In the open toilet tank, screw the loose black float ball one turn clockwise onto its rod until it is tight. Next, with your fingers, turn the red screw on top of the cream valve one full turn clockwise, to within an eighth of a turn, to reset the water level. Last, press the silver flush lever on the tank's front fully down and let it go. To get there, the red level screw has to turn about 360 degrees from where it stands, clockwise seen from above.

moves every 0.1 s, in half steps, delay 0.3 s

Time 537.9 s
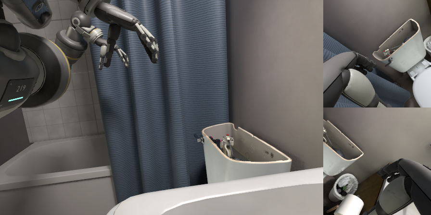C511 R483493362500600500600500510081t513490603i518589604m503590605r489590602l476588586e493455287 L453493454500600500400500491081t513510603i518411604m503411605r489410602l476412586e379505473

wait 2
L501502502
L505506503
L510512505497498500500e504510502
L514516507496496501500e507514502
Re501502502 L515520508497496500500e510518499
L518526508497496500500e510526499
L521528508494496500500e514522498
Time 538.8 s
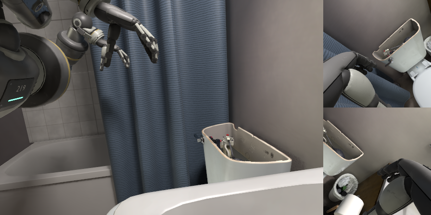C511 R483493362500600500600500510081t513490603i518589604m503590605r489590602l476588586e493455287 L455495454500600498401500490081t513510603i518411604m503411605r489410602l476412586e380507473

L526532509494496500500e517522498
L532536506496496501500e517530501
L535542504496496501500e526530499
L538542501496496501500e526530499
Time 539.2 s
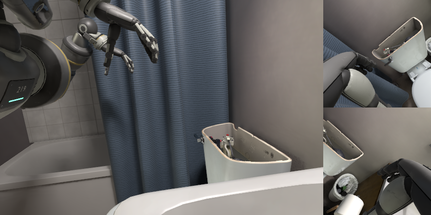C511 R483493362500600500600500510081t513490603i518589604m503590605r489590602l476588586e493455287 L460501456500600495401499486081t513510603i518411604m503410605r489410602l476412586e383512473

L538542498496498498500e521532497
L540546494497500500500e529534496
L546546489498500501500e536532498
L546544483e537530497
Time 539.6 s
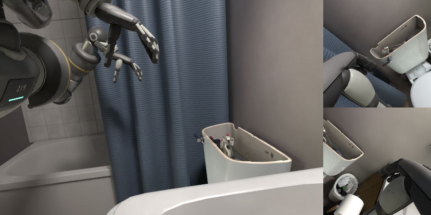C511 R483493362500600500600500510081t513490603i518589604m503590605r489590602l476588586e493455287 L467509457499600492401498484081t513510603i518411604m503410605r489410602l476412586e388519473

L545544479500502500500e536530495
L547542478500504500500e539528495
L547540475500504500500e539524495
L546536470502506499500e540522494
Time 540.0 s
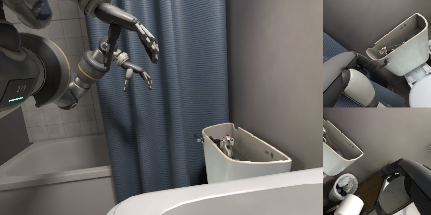C511 R483493362500600500600500510081t513490603i518589604m503590605r489590602l476588586e493455287 L476519454499600491401497484081t513510603i518411604m503410605r489410602l476412586e396525472

L543532467504506499500e540520494
L540530467504506499500e539516495
L538528467504506499500e536514495
L533524468504506499500e533512495
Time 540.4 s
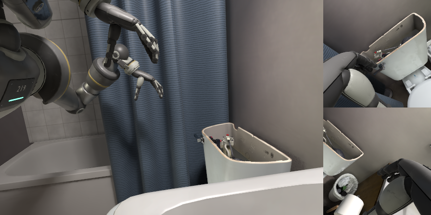C511 R483493362500600500600500510081t513490603i518589604m503590605r489590602l476588586e493455287 L486528448498600492401497488081t513510603i518411604m503410605r489410602l476412586e405530471

L529518469506506498500e530510495
L524516473506506498500e527508495
L521514476504506499500e523506496
L518510481502504499500
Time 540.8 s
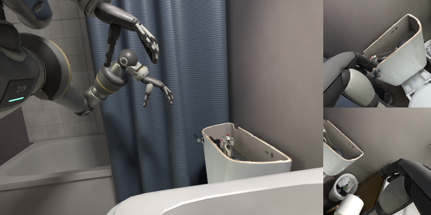C511 R483493362500600500600500510081t513490603i518589604m503590605r489590602l476588586e493455287 L494533441499600495400498492081t513510603i518411604m503410605r489410602l476412586e412532470

L514508485502504499500
L509506489
L505504493502502499500
hold
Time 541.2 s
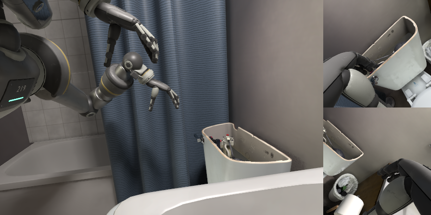C511 R483493362500600500600500510081t513490603i518589604m503590605r489590602l476588586e493455287 L499536437499600499400499496081t513510603i518411604m503410605r489410602l476412586e417532470

hold
hold
L506502498501500502500
L538512486502500506500
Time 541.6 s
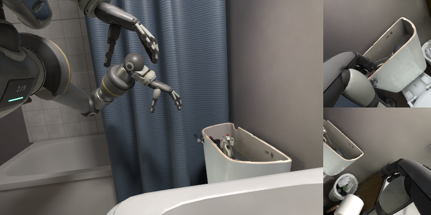C511 R483493362500600500600500510081t513490603i518589604m503590605r489590602l476588586e493455287 L500537436500600499400500497081t513510603i518411604m503411605r489410602l476412586e417533469

L573522474502502511500e589508478
L590528466505504514500
L590528464505504514500
L589526465505504514500
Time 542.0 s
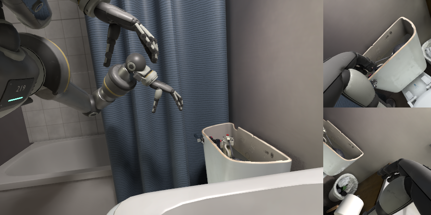C511 R483493362500600500600500510081t513490603i518589604m503590605r489590602l476588586e493455287 L505538434497600501400497497081t513510603i518411604m503411605r489410602l476412586e427533468

L589528465503504513500
L589530465503504513500
L587532466505502514500
L587532466506502513500
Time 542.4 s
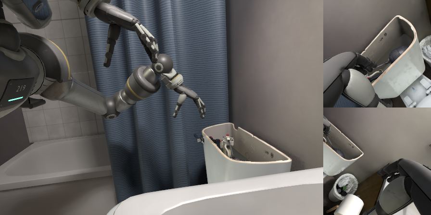C511 R483493362500600500600500510081t513490603i518589604m503590605r489590602l476588586e493455287 L527545425484599504401484501081t513510603i518411604m503410605r489410602l476412586e449535456

L589532465505504512500
L589532465503504513500
L581532469503504513500
L549520481
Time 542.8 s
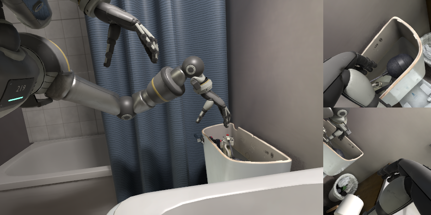C511 R483493362500600500600500510081t513490603i518589604m503590605r489590602l476588586e493455287 L543552419475596508403474502081t513510603i518411604m503410605r489410602l476412586e467533442

hold
hold
R500500500
hold
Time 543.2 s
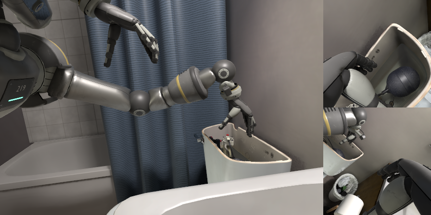C511 R484493362500600500600500510081t513490603i518589604m503590605r489590602l476588586e493455287 L557557414467594510406467504081t513510603i518411604m503410605r489410602l476412586e477528432

L501502502
Lt504498501i500498499
L500500500t528480501i501489495m500493499r500498499
Lt548455491i503481490m500482495r499490496l498497498
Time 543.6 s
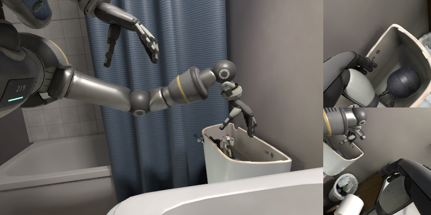C511 R484493362500600500600500510081t513490603i518589604m503590605r489590602l476588586e493455287 L557557414468594510405468503081t513510603i518411604m503410605r489410602l476412586e477528432

Lt544433474i504473480m500473490r497480490l495494496
Lt512427461m500475487r497478487l492489491
Lt486445468m500480486r497480485l492488488
Ll495492492
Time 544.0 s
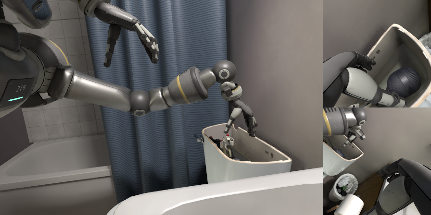C511 R484493362500600500600500510081t513490603i518589604m503590605r489590602l476588586e493455287 L557557414468594510405468503071t553481601i520397597m503397602r489403600l475411585e477528432

Lt493491493i501498497
Lt497498499i500512506m501507505r500502501l499499498
Lt502501501i498532508m501528514r501517511l501507505
Lt503504503i498541502m501545509r503538512l504523509
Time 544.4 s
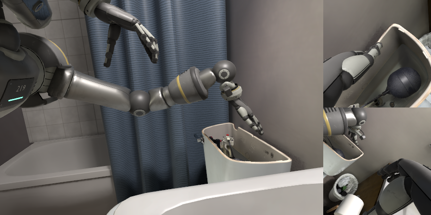C511 R483493362500600500600500510081t513490603i518589604m503590605r489590602l476588586e493455287 L557557414468594510405468503024t551415563i522384587m503372587r485379583l467399575e477528432

Lt503504503i499531495m500543500r503543504l505535504
Lt503503501r502534495l505532496
Lt502501500i500505497l502519494
Li500503498m500505497r500507496
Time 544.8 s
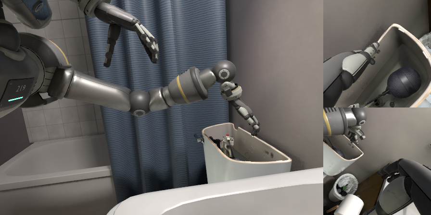C511 R483493362500600500600500510081t513490603i518589604m503590605r489590602l476588586e493455287 L557557414468594510405468503000t553418566i520426592m504418598r488417596l471423583e477528432

Lt500501501m500503498l501502499
L505516496503500500500l501501499
L513546491508502501500
L518570487511504501500
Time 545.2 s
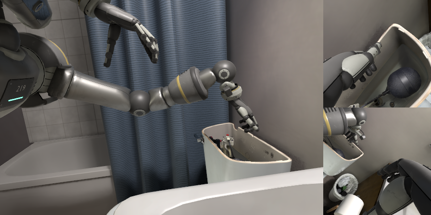C511 R483493362500600500600500510081t513490603i518589604m503590605r489590602l476588586e493455287 L557557414468594510405468503000t555419566i520432589m504428594r489434589l473442577e477528432

L518574487510504499500
L515574490510504499500
L511576491511504501500
L509576492511504501500
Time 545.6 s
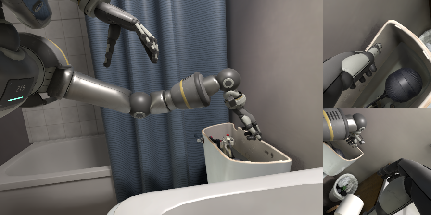C511 R484493362500600500600500510081t513490603i518589604m503590605r489590602l476588586e493455287 L560567412468593516406467503000t554420567i520432588m504429593r489434589l474442576e478531427

L506576495511504498500
L507572502509502498500
L512566508504500502500
L510560515
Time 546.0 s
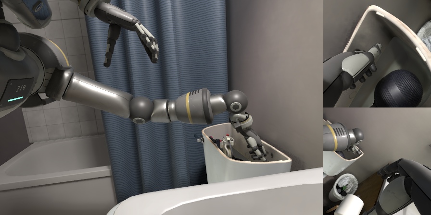C511 R484493362500600500600500510081t513490603i518589604m503590605r489590602l476588586e493455287 L562586411468591525406467503000t554420567i520432588m504429593r489434589l474442576e479534421

L497560521500500503500
L483546520500500503500
L473514508
L473488500
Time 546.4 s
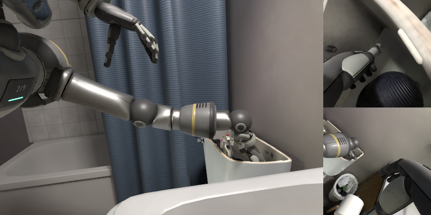C511 R484493362500600500600500510081t513490603i518589604m503590605r489590602l476588586e493455287 L564598413467590527406465503000t554420567i520432588m504429593r489434589l474442576e481534414

L489478496
L496478493500500500500
L499472490500500497500i499503499e498496515
L495472491l500504499
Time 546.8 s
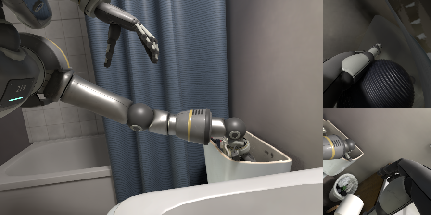C511 R484493362500600500600500510081t513490603i518589604m503590605r489590602l476588586e493455287 L559600414467590527407465503000t554420567i520430589m504429593r489433589l473440577e477538419

L492476494i499504499r500503500
L488480495500500500500i499504499r501505500l500502499
L485482495500500497500i500505499m500504500l501500500
L490482495i500505499r501506499l500499500
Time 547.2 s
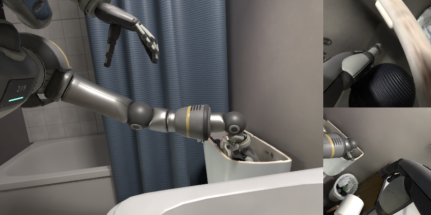C511 R484493362500600500600500510081t513490603i518589604m503590605r489590602l476588586e493455287 L560595413468591527406466503000t554420567i519430588m504427593r488431589l473443576e477537421

L510476494i501500500m500505499
L526496496i500498501r500499500
L534532505500498503500m500501500
L522560516501498504500m500498500
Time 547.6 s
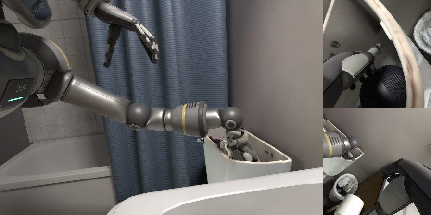C511 R484493362500600500600500510081t513490603i518589604m503590605r489590602l476588586e493455287 L559590411469591527406467503000t554420567i519435587m504430593r489437589l473443576e476537423

L503566519501500504500r500499500
L485546516
L473512508
L474490501
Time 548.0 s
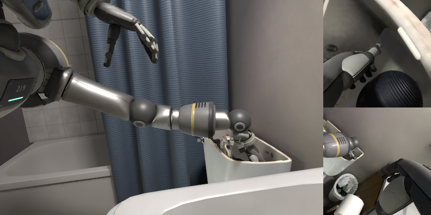C511 R484493362500600500600500510081t513490603i518589604m503590605r489590602l476588586e493455287 L563600414466590527407464502000t554420567i519433588m504430593r489435589l473443576e481534414

L489480496
L496478493500500500500l501502500
L498472491i500503499
L495472491500500497500i500504499l501504499
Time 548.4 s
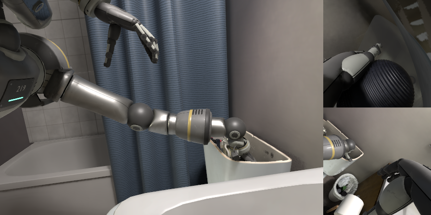C511 R484493362500600500600500510081t513490603i518589604m503590605r489590602l476588586e493455287 L559600414467590528406465503000t554420567i519430589m504429593r489433589l473440577e477538419

L491476492i500505499r500503499
L488480495m500502501r500505499l500501500
L486482496500500500500i500506499m500503501l500499500
L493480495i500503500m500505500r500505499
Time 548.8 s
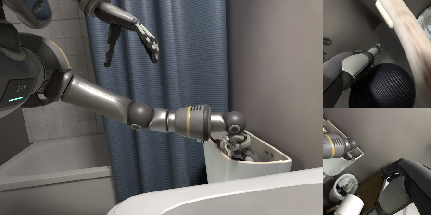C511 R484493362500600500600500510081t513490603i518589604m503590605r489590602l476588586e493455287 L560594412469591528406466503000t554420567i519430588m504427593r489431589l473443576e476538421

L510478494499498498500i500499501r500501500l500499500
L516482491m500505500r500499500
L510488494500500500500m500501500
Li500499500m500499500r500498500
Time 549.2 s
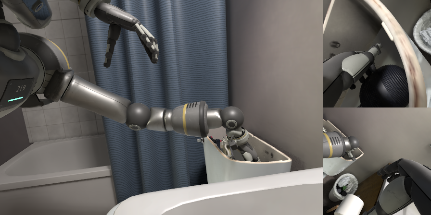C511 R484493362500600500600500510081t513490603i518589604m503590605r489590602l476588586e493455287 L559590411469591527406467503000t554420567i519434588m504430593r489436588l473443576e476538422

Lm500498500
hold
L508516503
L522544510500500503500
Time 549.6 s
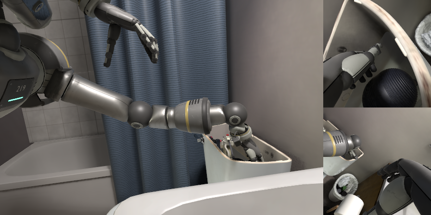C511 R483493362500600500600500510081t513490603i518589604m503590605r489590602l476588586e493455287 L561588410469591527406467503000t554420567i519433588m504431593r489434588l473442576e477536421

L520562517501498504500
L504564520
L485546519501500502500
L471514509
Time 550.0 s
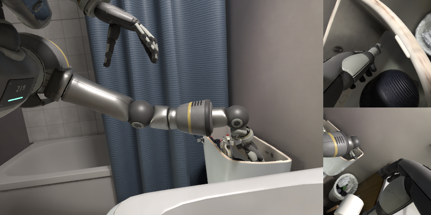C511 R483493362500600500600500510081t513490603i518589604m503590605r489590602l476588586e493455287 L563594412467591527406465503000t554420567i519432588m504430593r489434588l473442576e480534415

L474490501
L487480498e487506527
L496478493499500498500e496496517
L499472490i500503499r500502500l501504499e498498513
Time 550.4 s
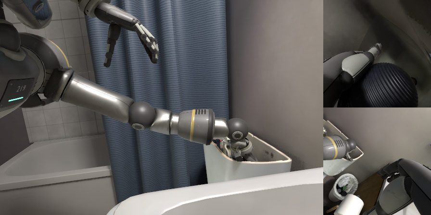C511 R484493362500600500600500510081t513490603i518589604m503590605r489590602l476588586e493455287 L560601415467590528406465503000t554420567i519432588m504430593r489434588l473441577e477538418

L495472491i500504499r500503500l501504499e495500512
L492476494i500505499l501504499
L488480495502500499500i499505499r500505500l500501500
L483480496i499506499m500503499l500499500
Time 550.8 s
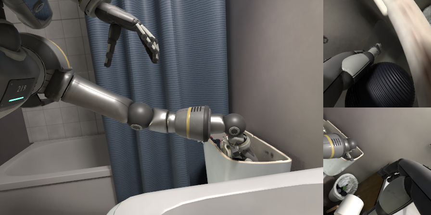C511 R483493362500600500600500510081t513490603i518589604m503590605r489590602l476588586e493455287 L560596413468591527406466503000t554420567i520429588m504428594r489431589l473442577e477537421

L492482497500498500500m500504499r501505499
L512478492i500499500m500504499r501501499
L526498493m500503500r500499500
L532532504i501498501m500500501
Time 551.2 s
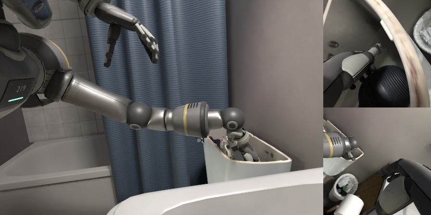C511 R483493362500600500600500510081t513490603i518589604m503590605r489590602l476588586e493455287 L558591412469591528406467503000t554420567i519435587m504427593r489435589l474443576e475538423

L522560516500500503500
L503566521501500504500r500499500
L485546519m500499500
L471514509
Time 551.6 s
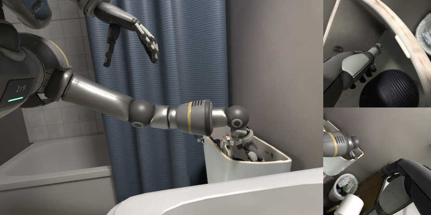C511 R484493362500600500600500510081t513490603i518589604m503590605r489590602l476588586e493455287 L564596413468591527406466503000t554420567i520433588m504430593r489435589l474442576e480534416

L474488501
L488478495
L496478493
L499472490499500498500i499503499l500504499
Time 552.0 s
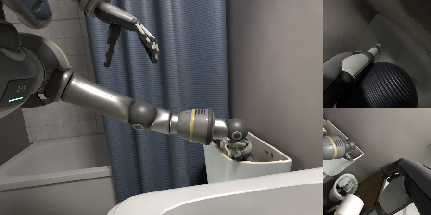C511 R484493362500600500600500510081t513490603i518589604m503590605r489590602l476588586e493455287 L560601415467590528406465503000t554420567i520433588m504429593r489434589l474441576e477538419

L496472490i499504499r500503499l500505499
L491476492500500497500i499504499
L488480495i499504499m500502500r500505499l500501500
L483482496i500505499m500503500r501505499l500499500
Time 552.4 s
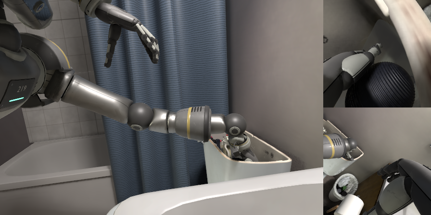C511 R484493362500600500600500510081t513490603i518589604m503590605r489590602l476588586e493455287 L560595413468591527406466504000t554420567i519430588m504428593r489431589l473443576e477537420

L493482495500498500500m500505500r501505499
L512478492i500500501r500501500
L524498495i500498501m500504499r500499501
L532532504500500503500m500501500r500498501
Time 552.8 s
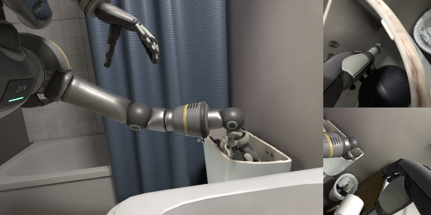C511 R483493362500600500600500510081t513490603i518589604m503590605r489590602l476588586e493455287 L558591412469591527406467503000t554420567i519434587m504428594r489436588l473443576e475538423

L522560516m500499500
L504564520500500503500
L485546519501498502500
L473512508m500499500
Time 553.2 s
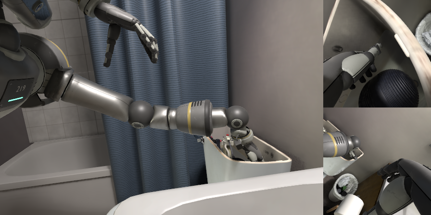C511 R484493362500600500600500510081t513490603i518589604m503590605r489590602l476588586e493455287 L564596412467591527406465503000t554420567i519433588m504431593r489435589l473443576e480534415

L474490501500500500500
L489480496
L496478493500500500500l501502500
L498472491500500497500l501503500
